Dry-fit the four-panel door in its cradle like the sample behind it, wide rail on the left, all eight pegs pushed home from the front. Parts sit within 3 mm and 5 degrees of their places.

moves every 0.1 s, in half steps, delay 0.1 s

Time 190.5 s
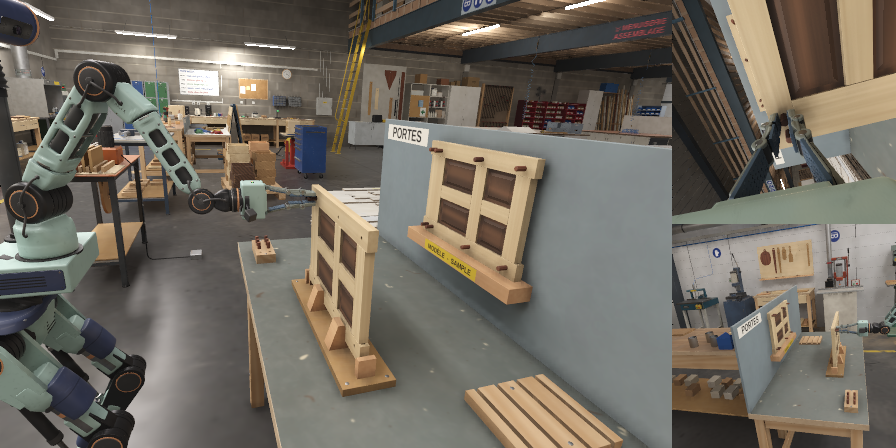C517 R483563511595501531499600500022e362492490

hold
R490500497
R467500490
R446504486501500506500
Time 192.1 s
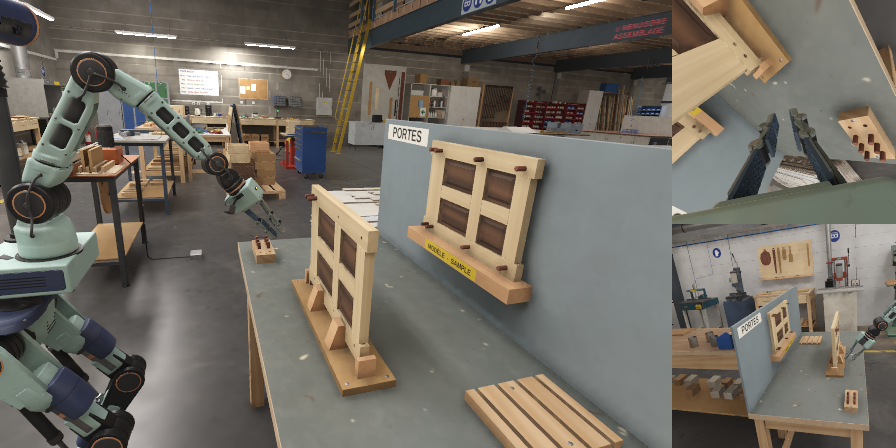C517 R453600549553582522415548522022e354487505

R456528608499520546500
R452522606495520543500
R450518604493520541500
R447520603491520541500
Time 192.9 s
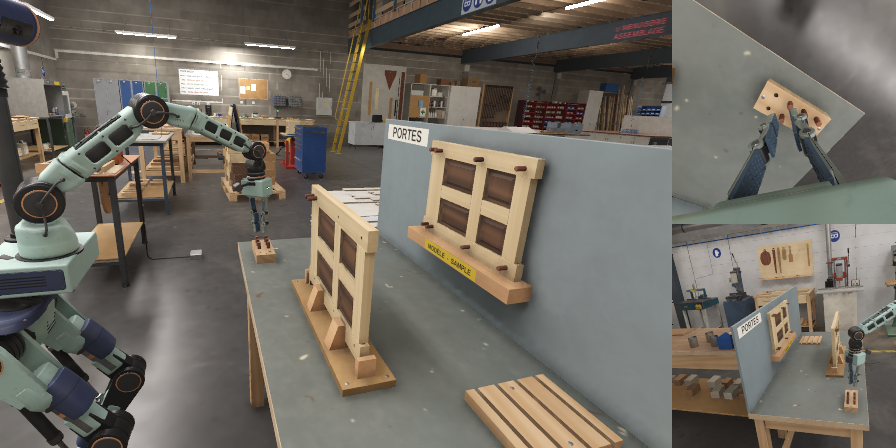C517 R433613589502600500410502545022e369511534

R496516504
R498502500500500502500
hold
hold
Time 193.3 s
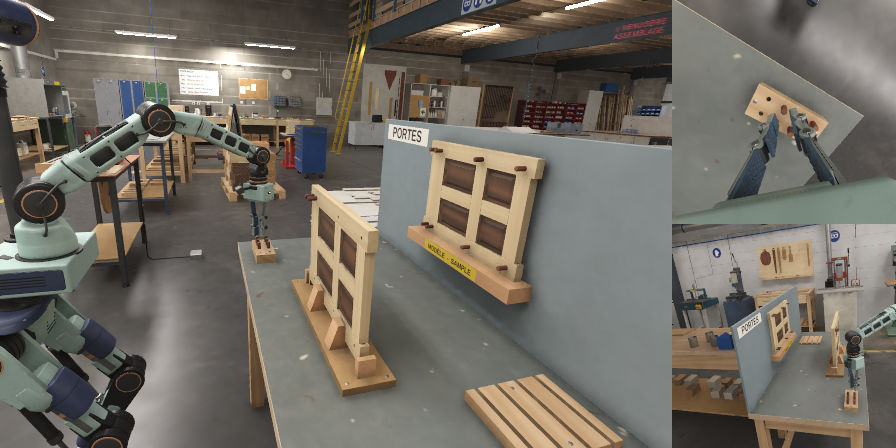C517 R433616589499600500411500545022e371514535

hold
R500522500502500498500
R498546500
R498552500
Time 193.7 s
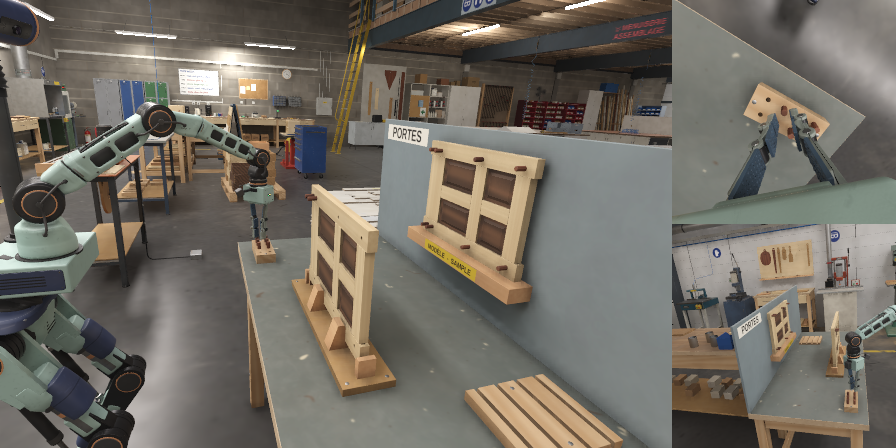C517 R433620589500600500411500545022e371515536

R500544502
R500526500
hold
hold
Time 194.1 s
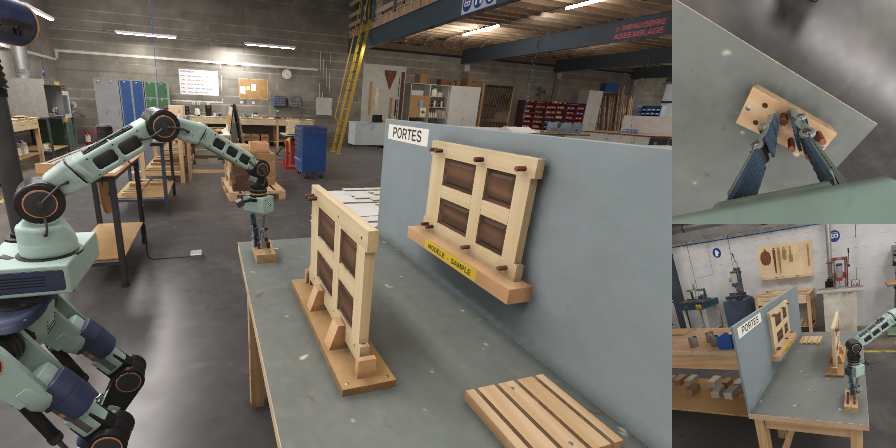C517 R433626589500600500411500545022e372517537

R500500500500500500478
hold
hold
hold
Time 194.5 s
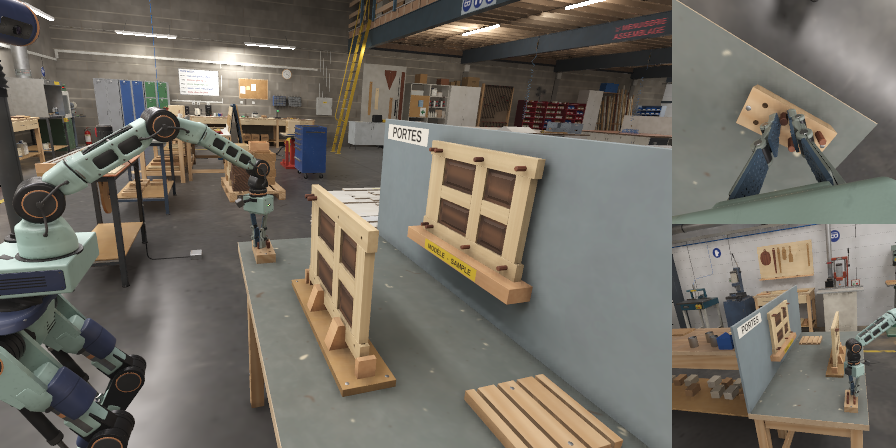C517 R433626589500600500411500545012e372517537

hold
hold
R500496500
R500478500
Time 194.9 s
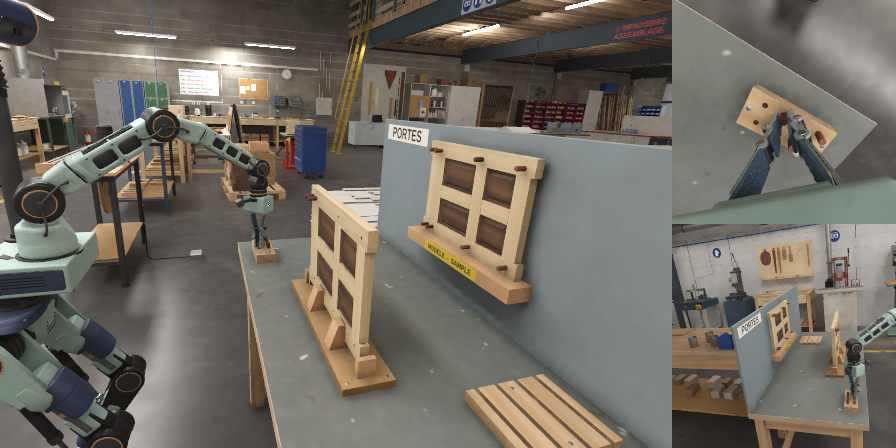C517 R433626589500600500411500545012e372517537

R500460498
R500452498
R498456500
R500472500
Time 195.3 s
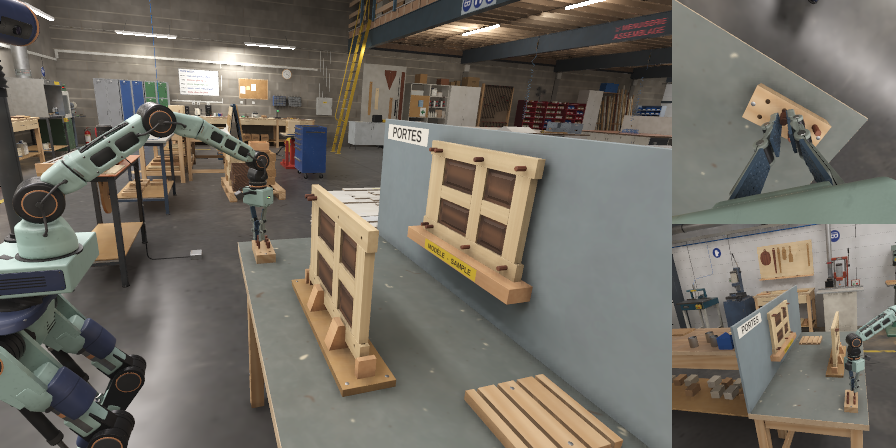C517 R433617589501600500411500545012e370513535

R500492500
hold
hold
R492476483
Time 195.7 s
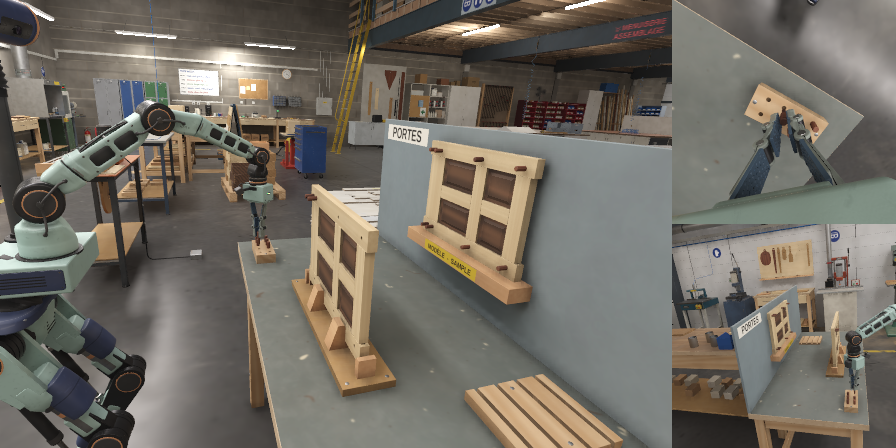C517 R433616589500600500411500545012e370513535

R484454462
R475458424501494494500
R470482395499490490500
R472496380498486484500
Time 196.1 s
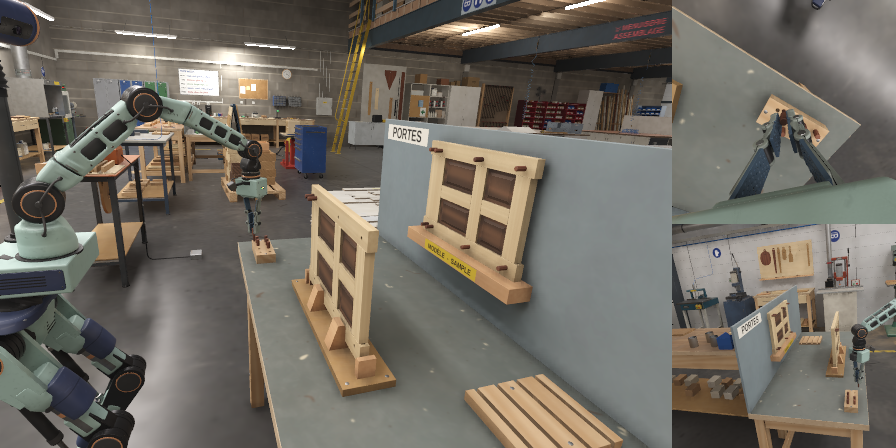C517 R428609574505600501409504542012e362499524

R480502375496484480500
R488504375496482478500
R498502373495482476500
R508496372495482474500
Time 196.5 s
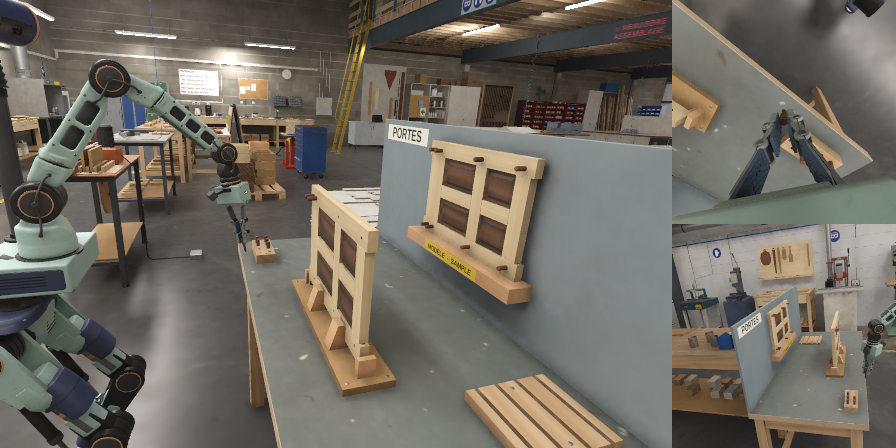C517 R426609547522598502407521529012e350486511

R516492373493484473500
R524486378492484469500
R533480382494484466500
R541472385494484464500
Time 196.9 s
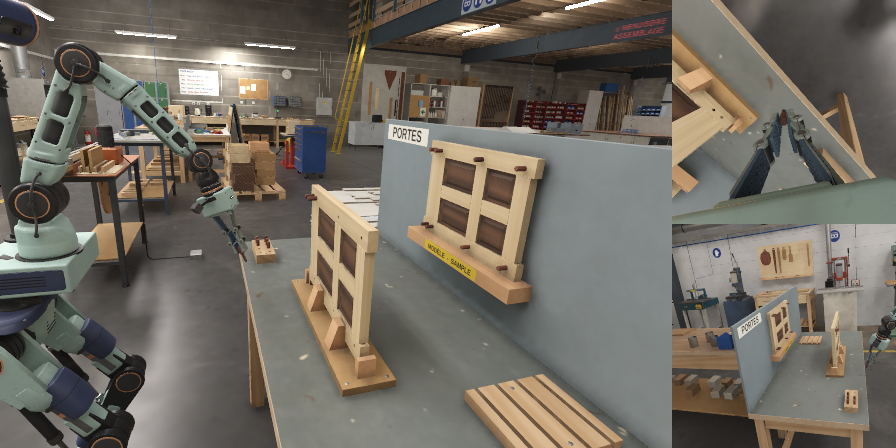C517 R431606520544590503411543516012e340481501

R552464387494484462500
R558458395494486462500
R563454398495488460500
R568448404497486460500
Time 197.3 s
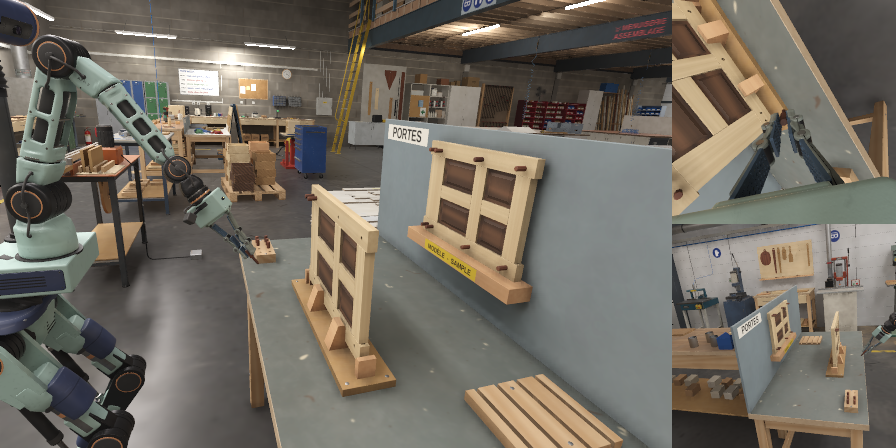C517 R444597498567574507426567505012e338479493

R574442409497486458500
R579440415497488456500e534514460
R579440420499488456500e543520457
R582434422501488456500
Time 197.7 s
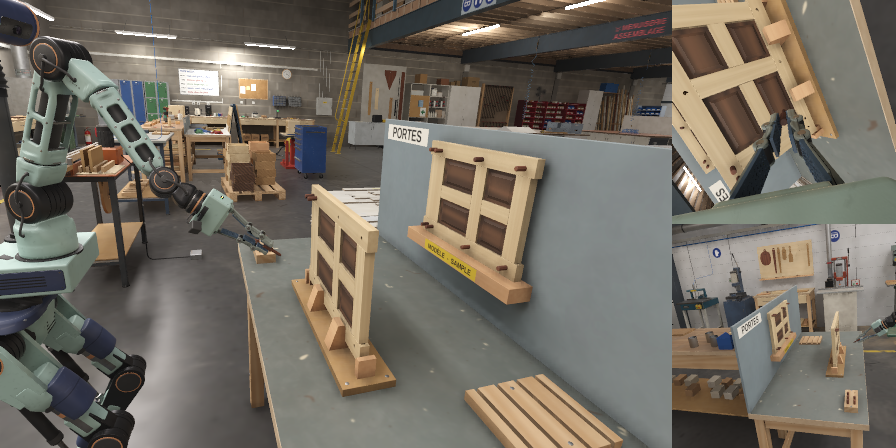C517 R461584479586550514450587498012e345482484

R583432430503486455500
R583430436504486451500
R582432440504486451500
R567442452505486455500
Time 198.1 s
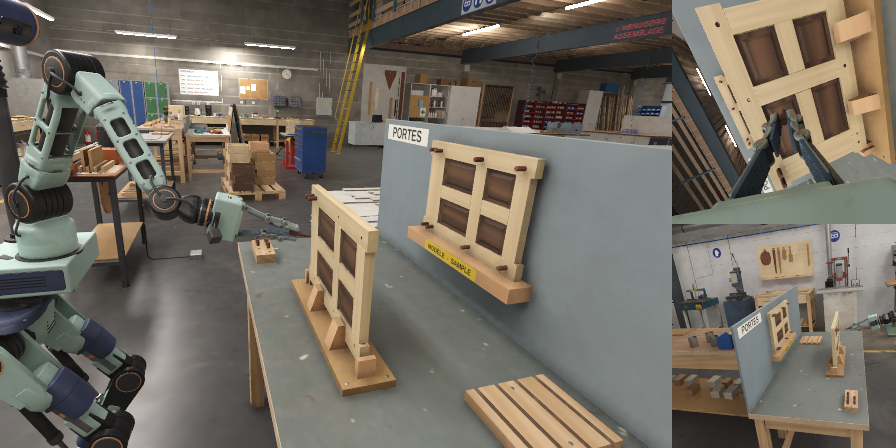C517 R479570465595518526482598498012e359492473

R547454467506488463500
R524474483503494477500
hold
hold
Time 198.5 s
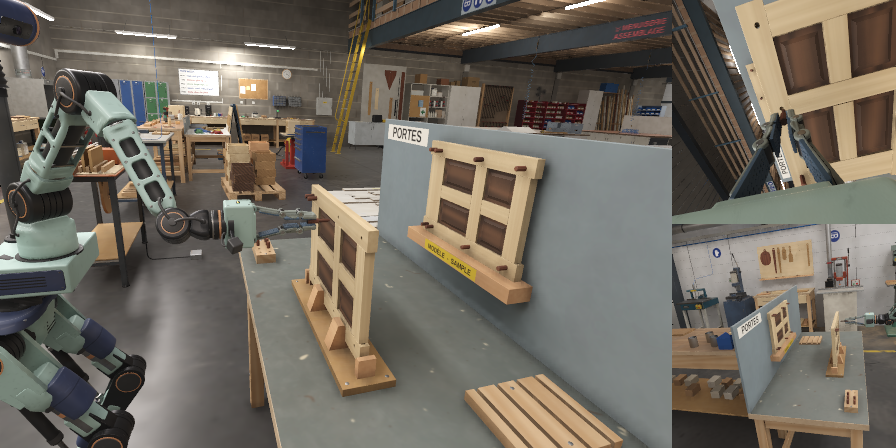C517 R486564460595500531500600500012e366498467

R500500502
R504500502
R513496507
R523494511500500502500
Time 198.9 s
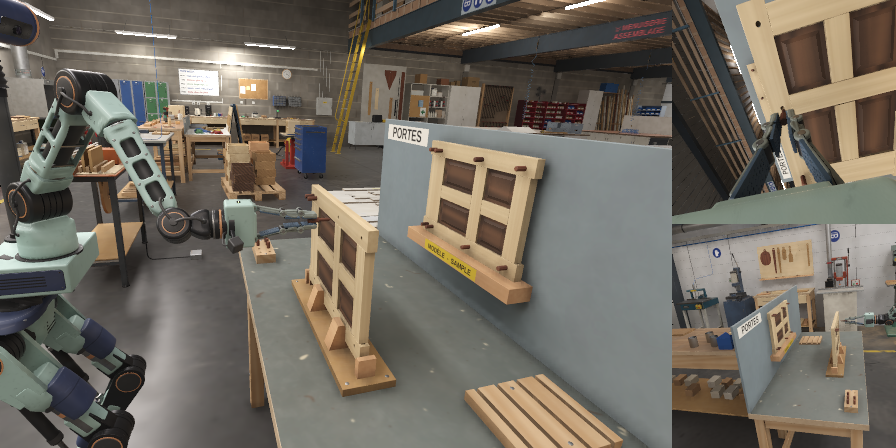C517 R487563461595500531500600500012e366499467

R525496511
R523498507
R521500506498502502500
R523500505
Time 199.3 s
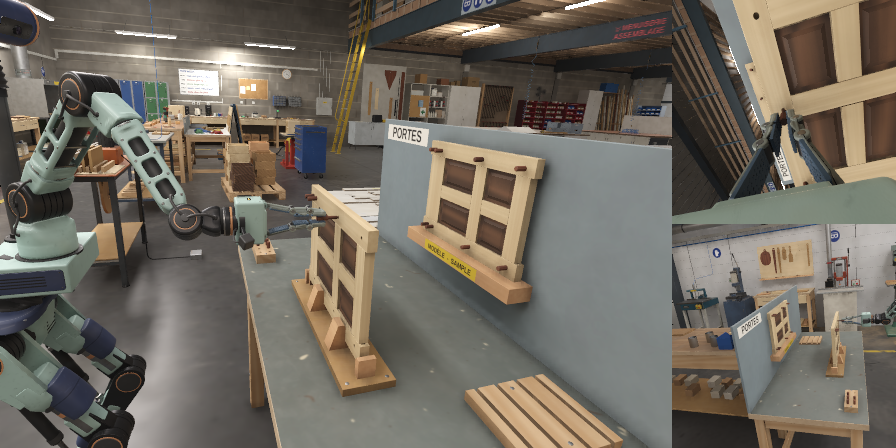C517 R492563463595502531498600500012e368500468

R523500507498500502500
R521500506500500504500
R513500505500500502500
hold
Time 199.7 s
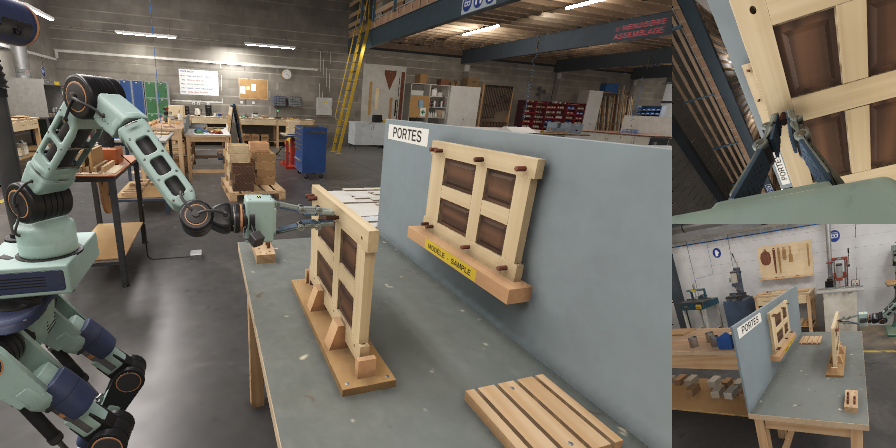C517 R496563464595504531496600499012e369501469

hold
hold
hold
R508500503500500502500
R517500504498500504500
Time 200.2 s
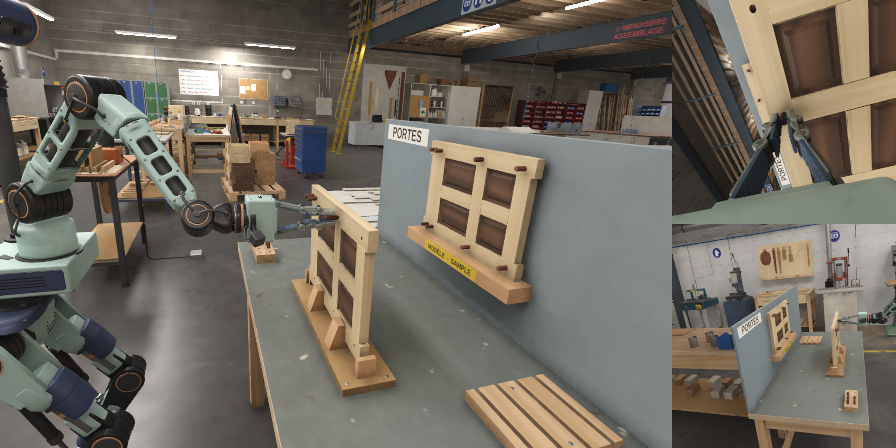C517 R496563465595504531497600499012e369501469

R521500506498500504500
R521500506
R519502506500500502500
R517500504
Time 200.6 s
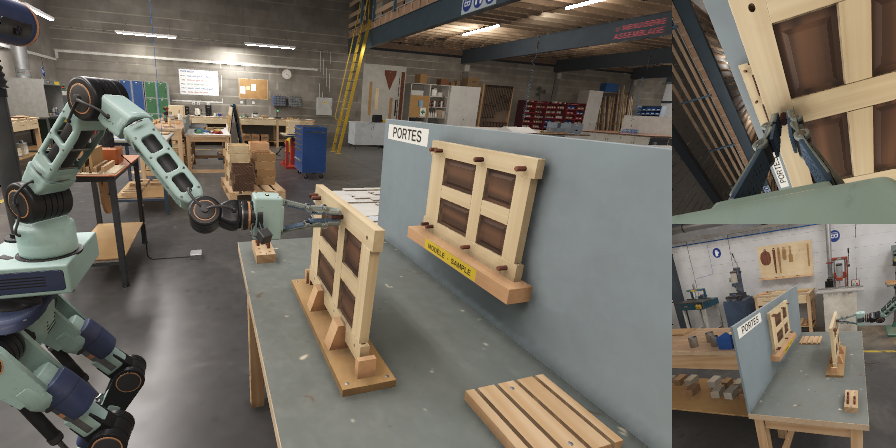C517 R501562466595506531494600498012e371502470

R510500503
R506502501
R498502500500500498500
R488502497501500494500
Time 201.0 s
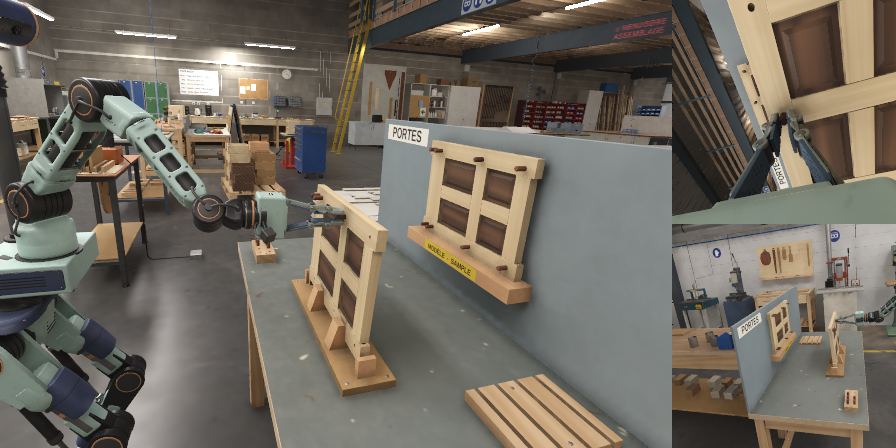C517 R501562466595507531494600498012e371502470

R481504494503500492500
R479504492503500492500
R487502495
hold
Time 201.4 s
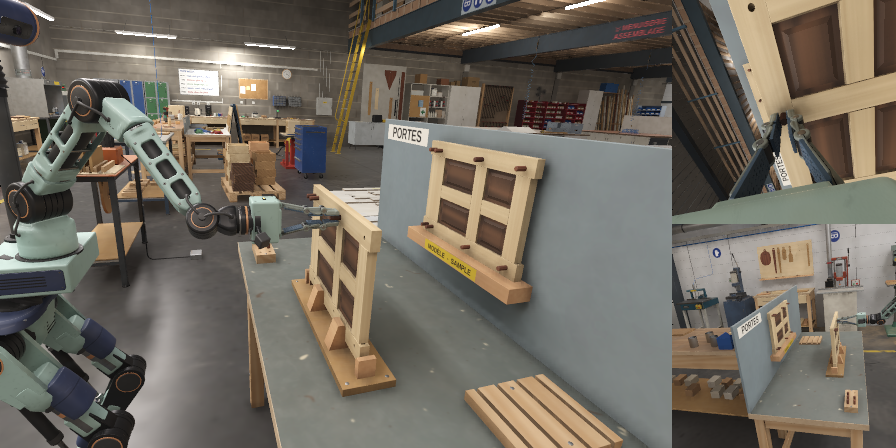C517 R497563465595500531500600500012e371503469

hold
R500500500500500500510
hold
hold
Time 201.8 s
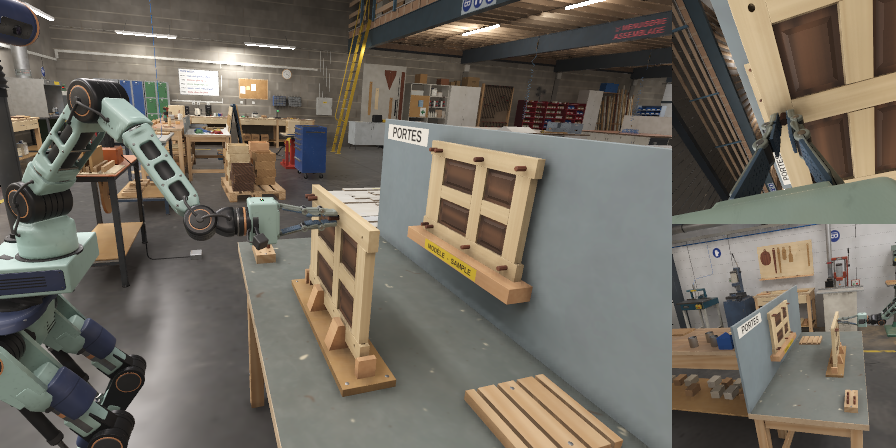C517 R497563465595500531499600500016e371502469

hold
R496500500
R475500495
R454502487
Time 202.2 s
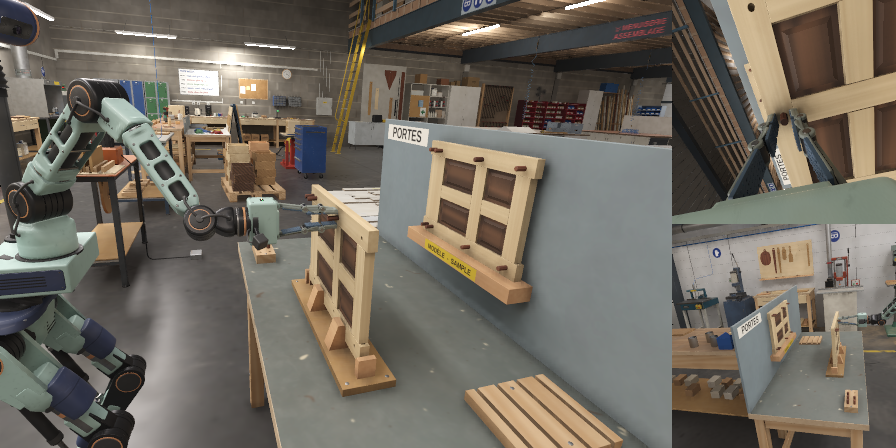C517 R497563465595500531499600500022e370501469

R439512491497500506500
R434530505496502515500
R442554535493504525500
R455576564490504535500
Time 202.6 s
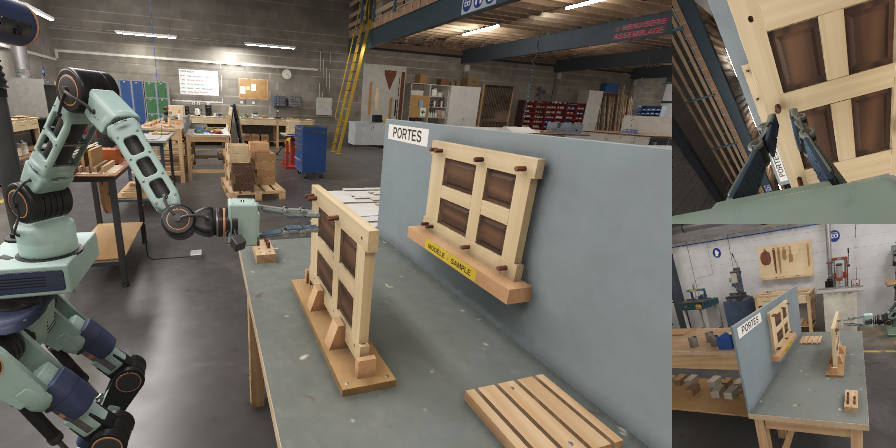C517 R483568464595508529492600498022e363495471

R463584583488504540500
R468580590490506539500
R470574594495506541500
R473568598497506541500
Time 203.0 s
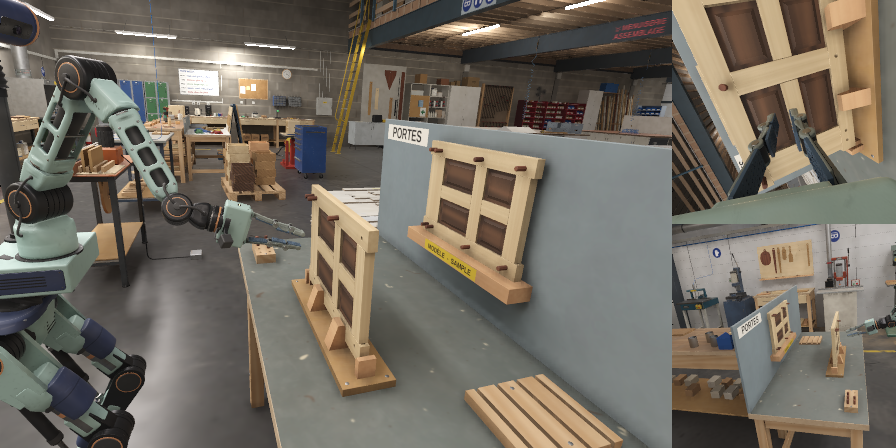C517 R475585482590537524464593491022e359490483

R474560604498508538500
R472552608500508538500
R468546610503510540500
R469538612503512540500
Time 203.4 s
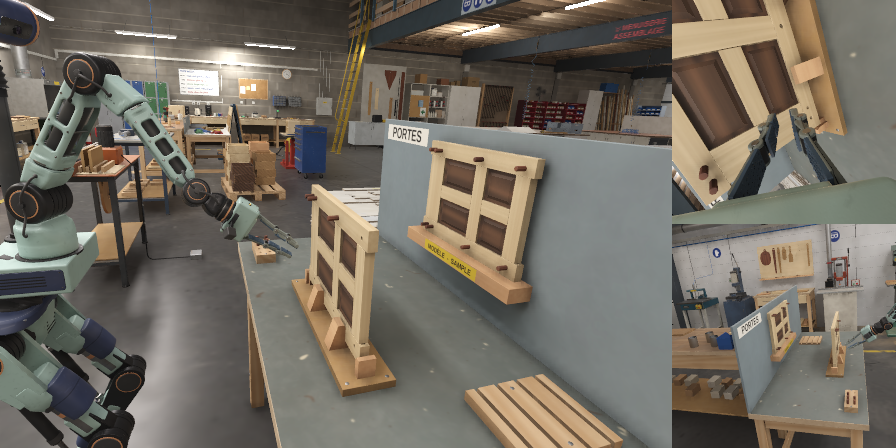C517 R469598505577562518439579493022e356488493

R469532612502512538500
R467528616504514538500
R467520616504516536500
R467514615504516536500
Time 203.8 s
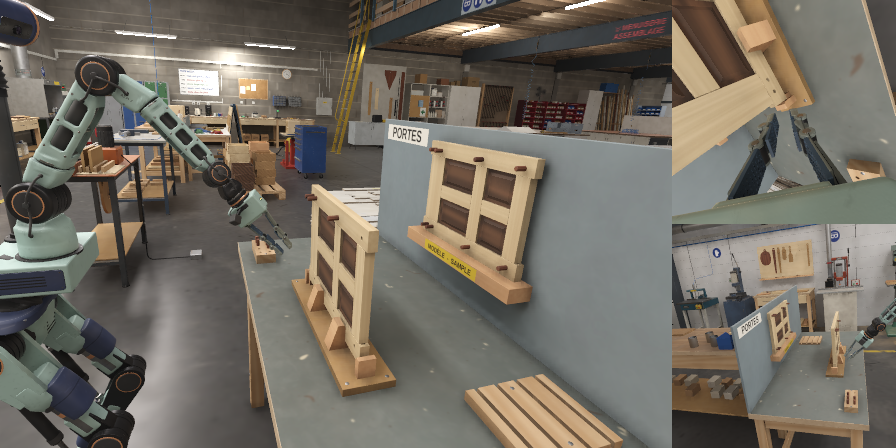C517 R461604529558580513419558502022e358489503

R465508619504518536500
R465504615504520534500e522528556
R465500617504522534500
R465498615504524534500
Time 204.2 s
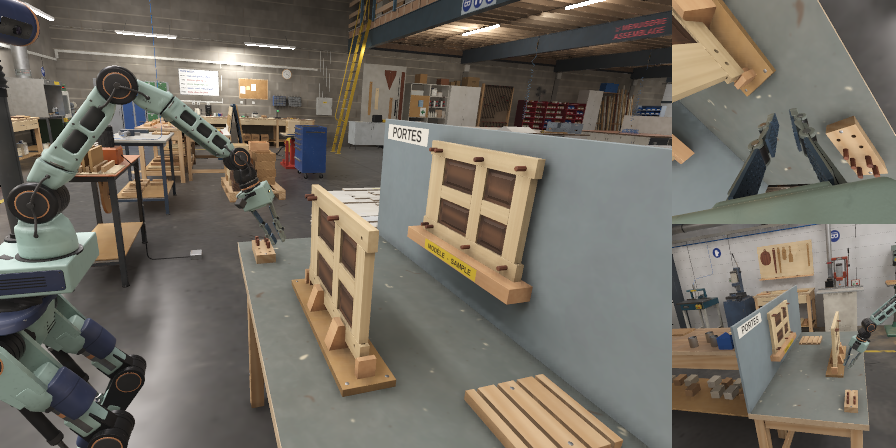C517 R453606555537593507408535516022e362495514

R467498615502524532500
R465502615500526532500
R468516610500528532500
R473530598499526530500
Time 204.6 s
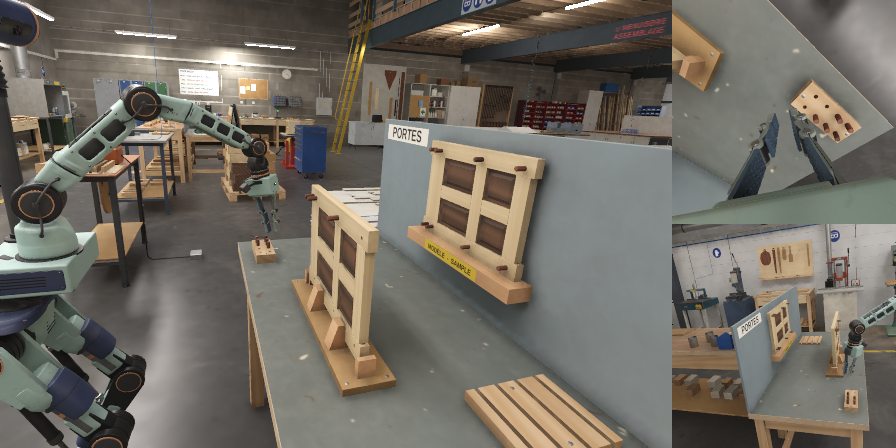C517 R445606580514599502407512534022e371510529

R483544564499518522500
R493548531499510510500
R499530510
hold
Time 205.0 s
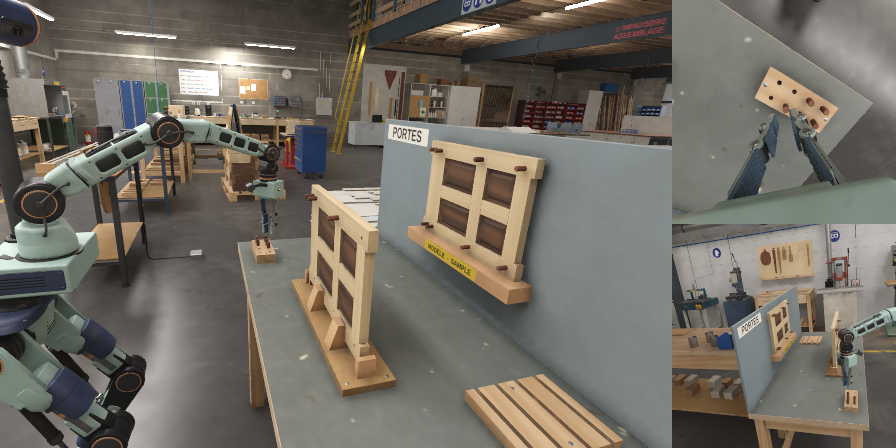C517 R441615592500600500411500545022e376523537

hold
R502500498
R500504498
R498524498
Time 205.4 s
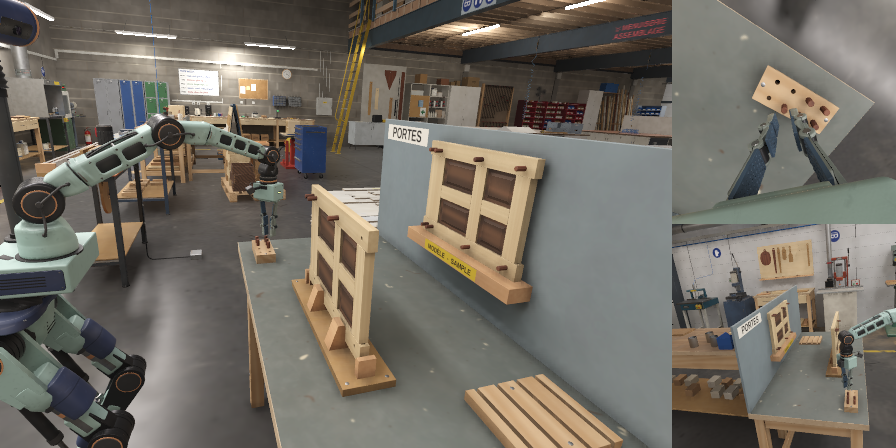C517 R441615592500600500411500545022e376522537

R498544496500500502500
R498554496
R500546498
R500526500
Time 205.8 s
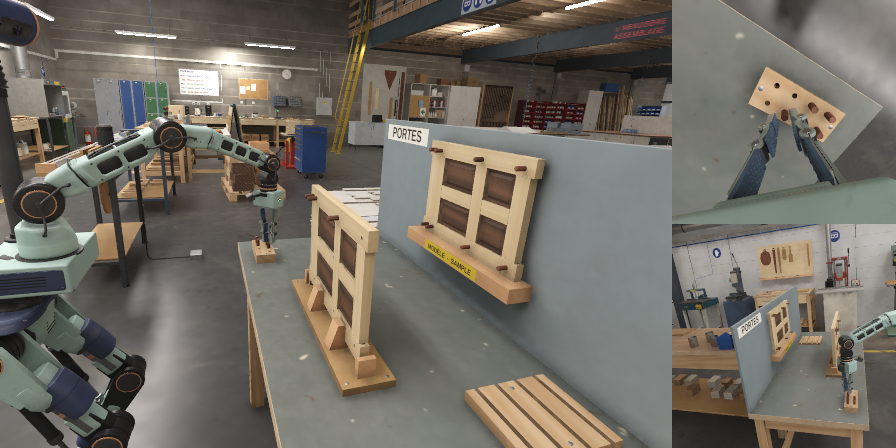C517 R441624591499600500411499545022e377526538

hold
hold
R500498502500500500478
hold
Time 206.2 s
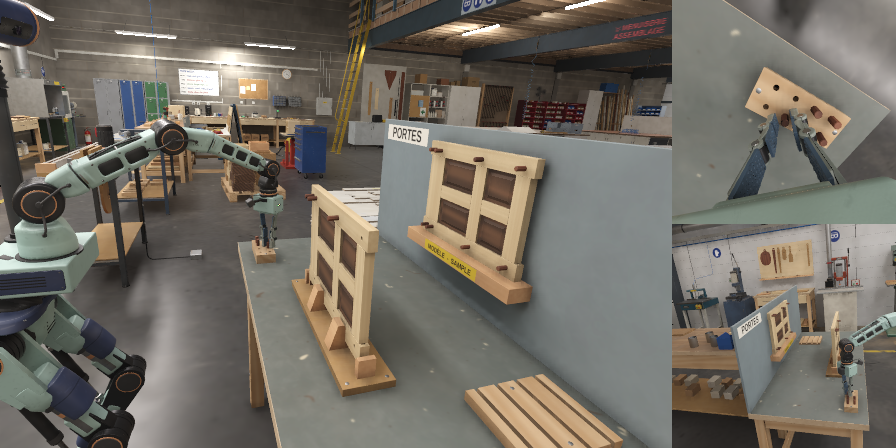C517 R441627591499600500411499545022e378526538

hold
hold
R500496500
R500478500
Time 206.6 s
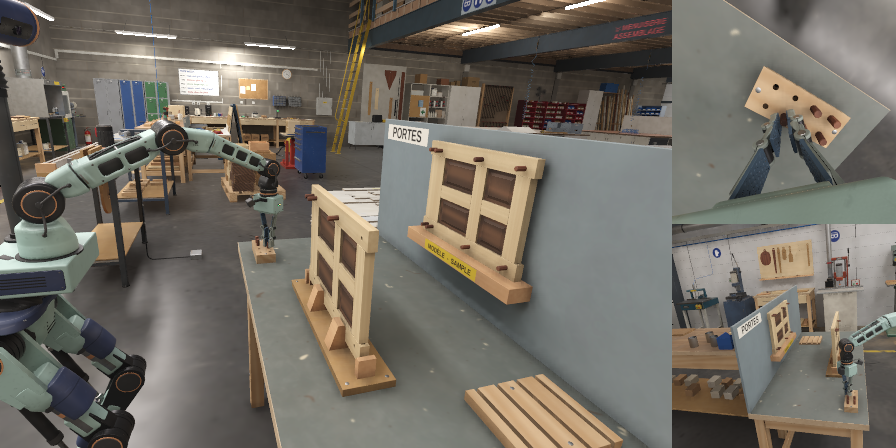C517 R441626592499600500411499545012e378526538

R500460498
R498452498
R500456500
R500474500
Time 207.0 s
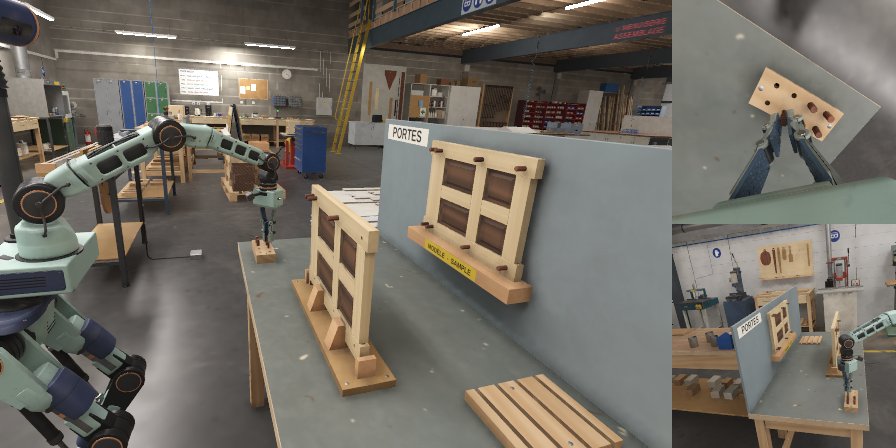C517 R441618591500600501411499545012e376523537

R500492500
hold
hold
R501472494499496494500
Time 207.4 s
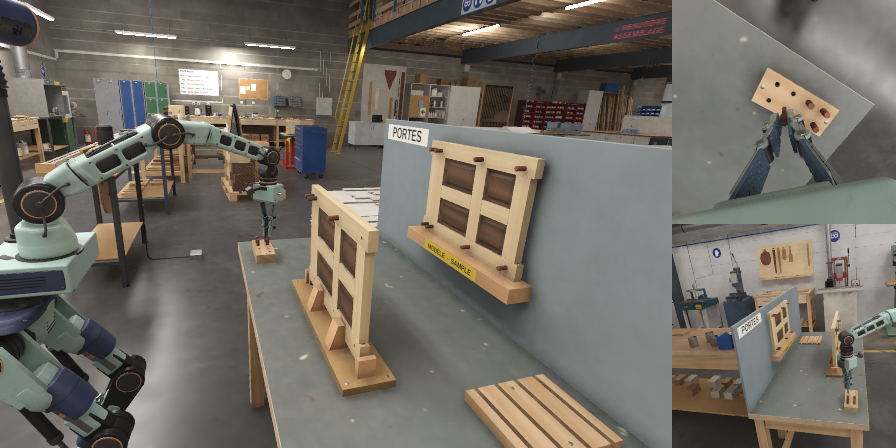C517 R441616591499600500411499545012e376522537

R506444481497490488500
R514428448496486482500
R523436417494482479500
R528446394493482477500
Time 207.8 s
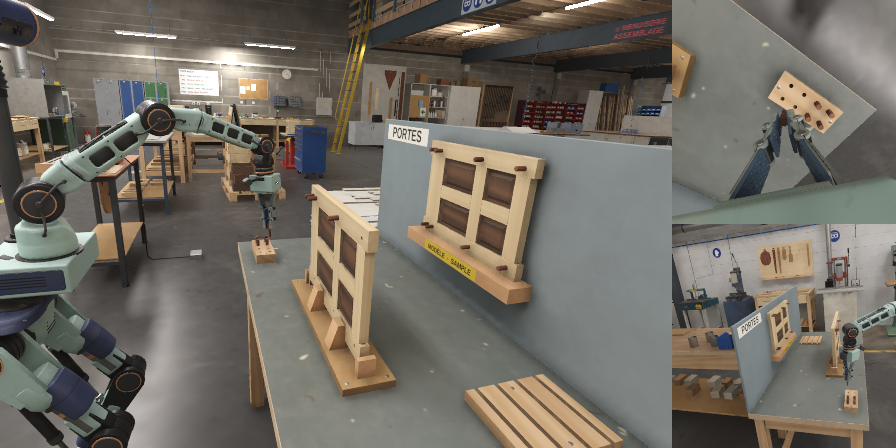C517 R444603581512599498407512536012e369508530

R529462384493482475500
R529478380493484475500
R528486378491484475500
R526490376491484475500
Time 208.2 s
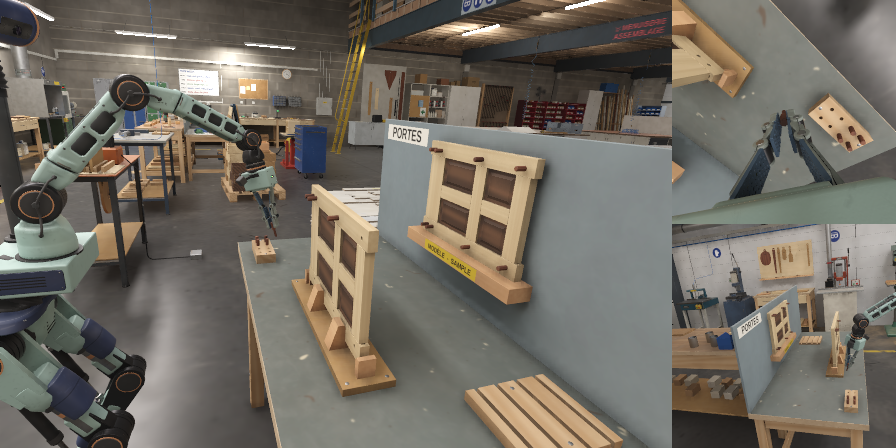C517 R451597555532595497408531523012e359494517

R524492378493486477500
R524494376493488477500
R526496376493488475500
R524496376493488473500
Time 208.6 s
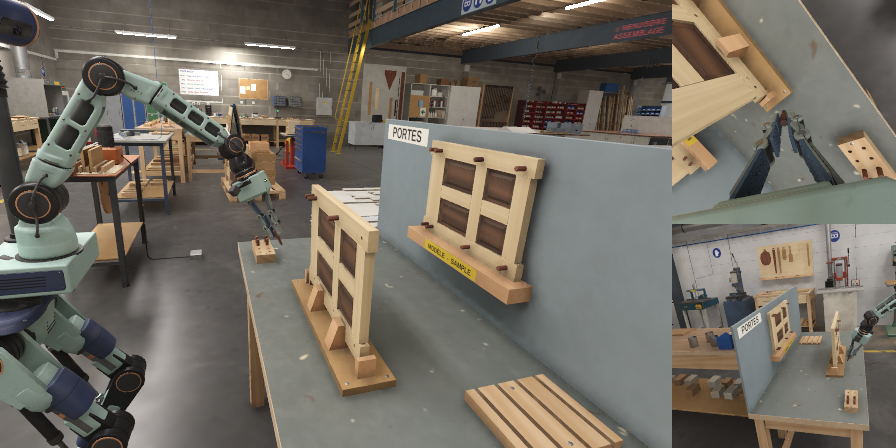C517 R457595529549587497414549511012e352487506

R522494377493488473500
R522494377495488474500
R524492376495488472500
R526490376495488470500
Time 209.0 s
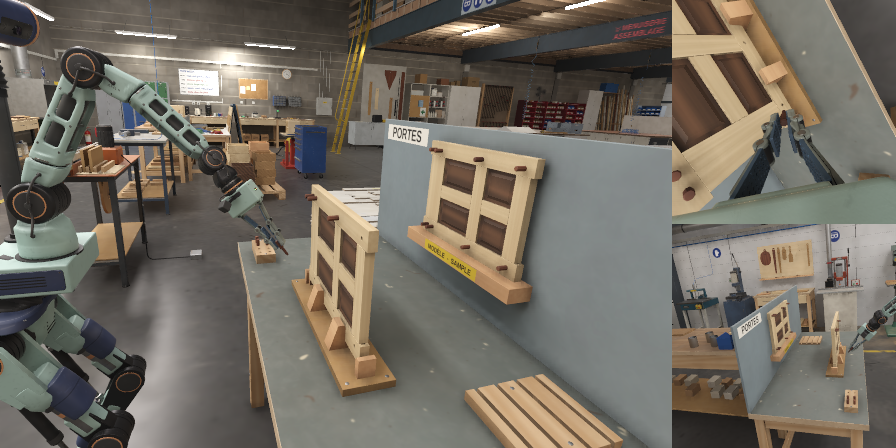C517 R462594502566575500425566502012e349484498

R526488378495488470500
R526484378497490470500
R528480378498490468500
R531476380500488468500
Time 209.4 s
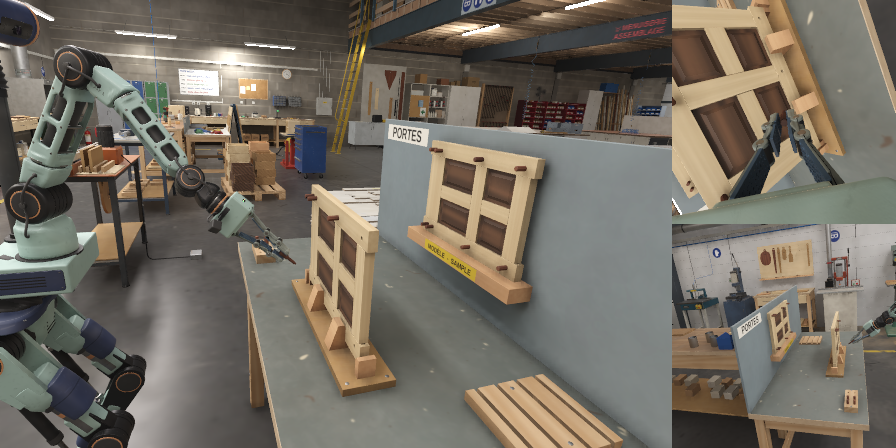C517 R469591475581558505442581494012e353486489

R535472383500488468500
R537464387502490466500
R542458389504488463500
R548450394506488463500
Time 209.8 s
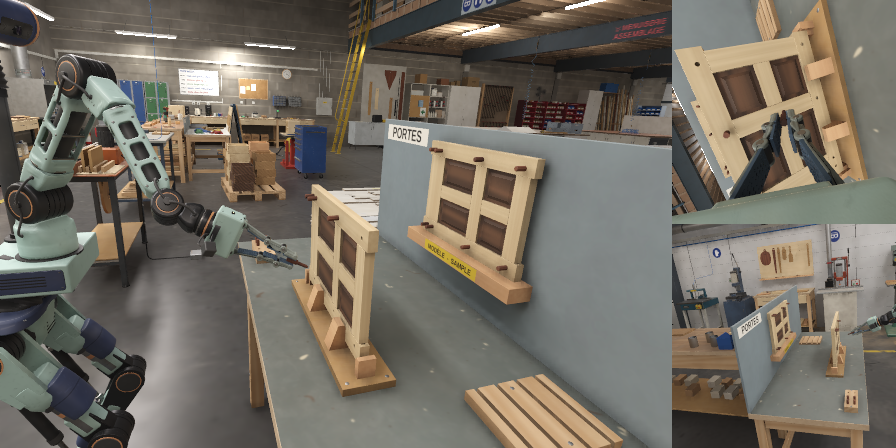C517 R477583451592536514464593492012e362494475

R555444401506488465500
R562434410508486465500
R563432420510486465500
R557438439509488471500
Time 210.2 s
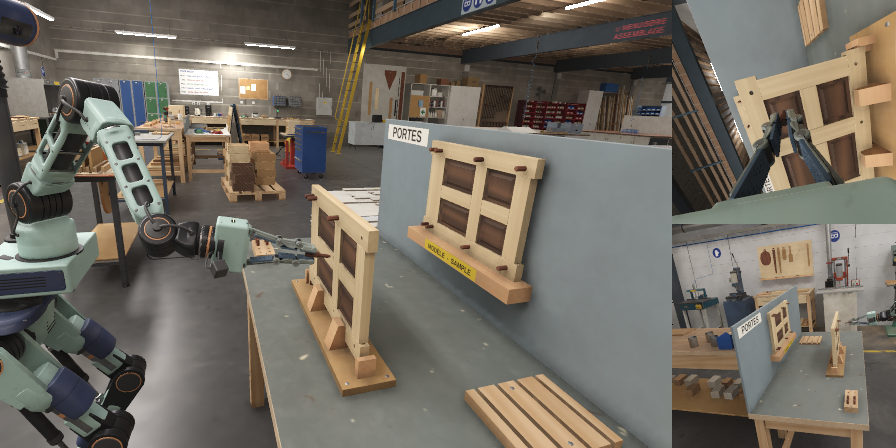C517 R490570431596511527490599496012e371508459

R548448458507490477500
R528466481
R509488495
hold
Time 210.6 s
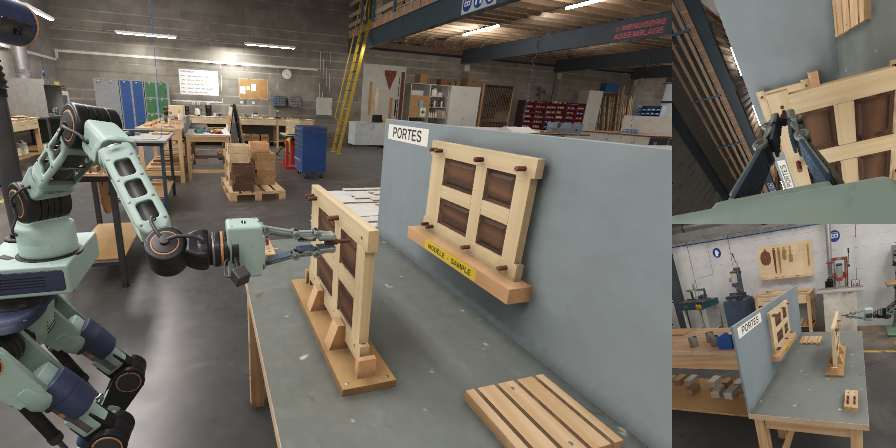C517 R497563425595501531500600500012e374515453

hold
R502500500
hold
R508500503
R523498505500500502500
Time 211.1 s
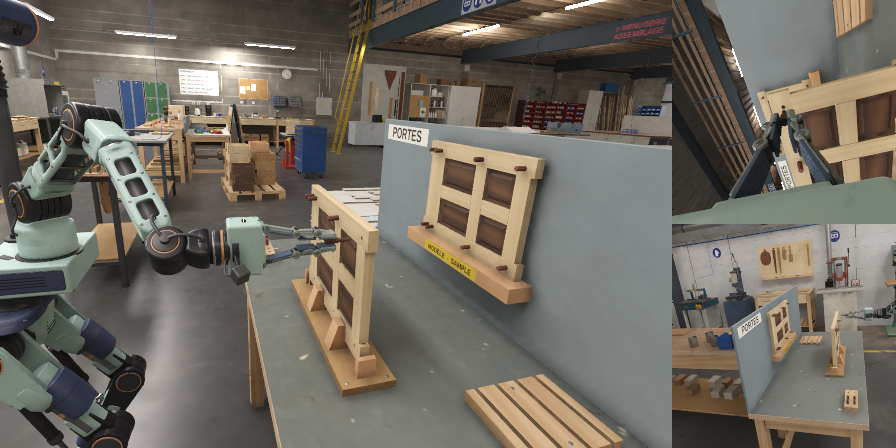C517 R497563425595501531500600500012e375515453

R529498507
R525498507500500502500
R521500506
R521500508500500502500
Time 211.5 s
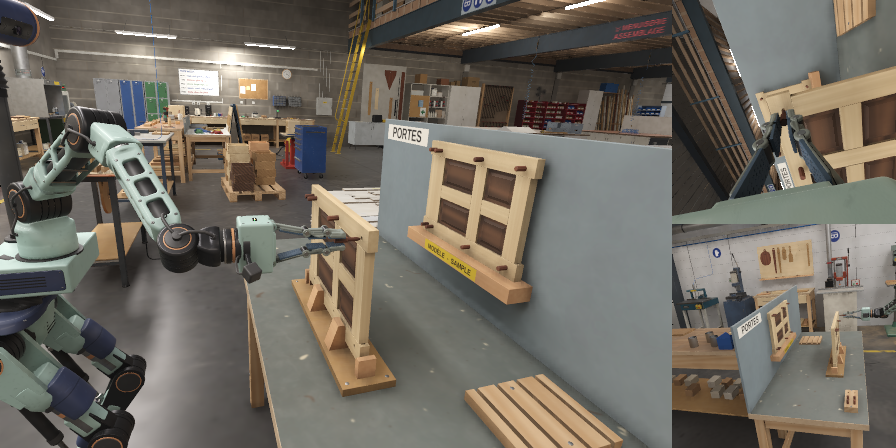C517 R502563427595502531498600500012e377518454

R523500507
R523500507498500502500
R517500506
hold
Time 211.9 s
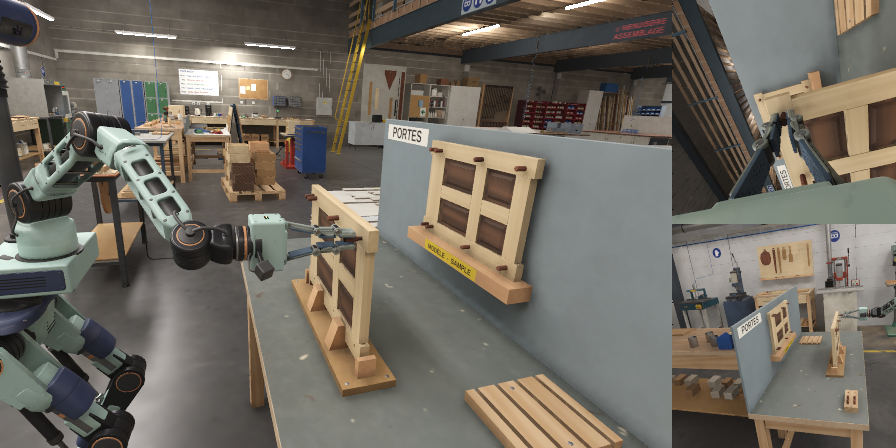C517 R507563428595503532497600499012e379520454

R502500500
hold
hold
R508500503500500502500
R517498506500500504500
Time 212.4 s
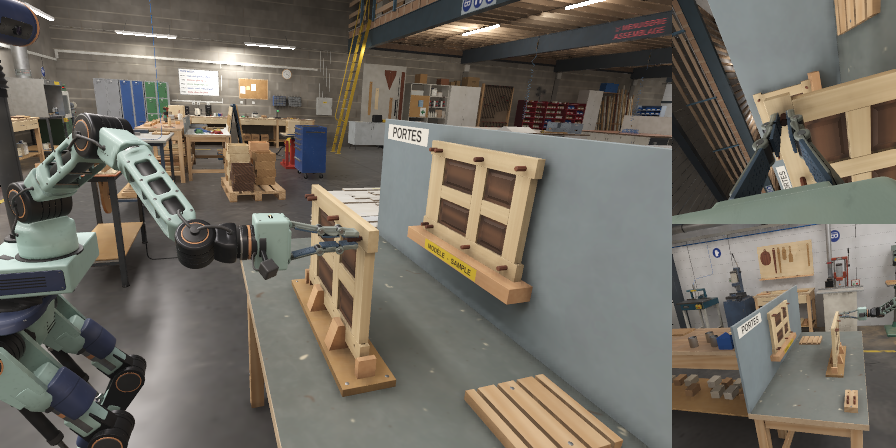C517 R508563429595504532497600499012e379520455

R521498508498500504500
R521500506
R519500504500500502500
R517500504
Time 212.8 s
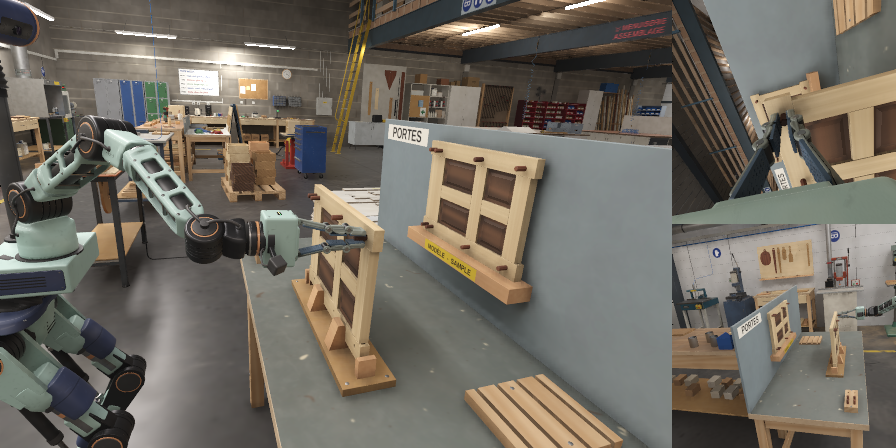C517 R512563430595506532494600498012e381523455

hold
hold
R496500498500502496500
R487502495501502494500
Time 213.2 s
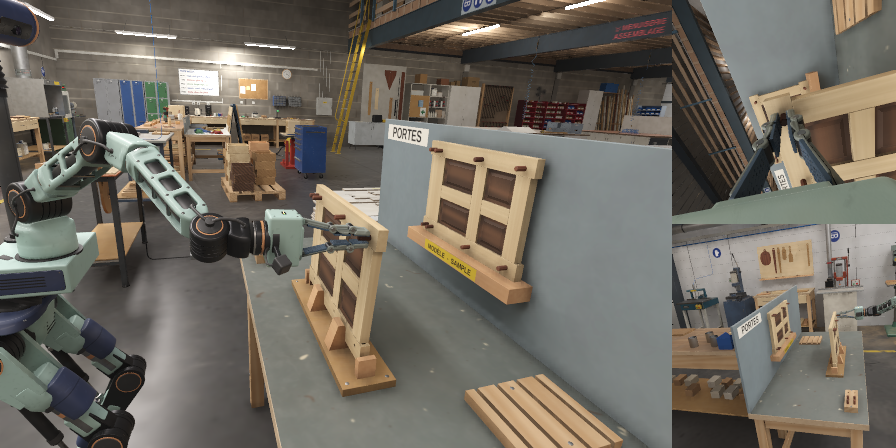C517 R513563430595507532493600498012e381522456

R479502494503500492500
R479502494503498492500
R485502496
R496502498500500498500
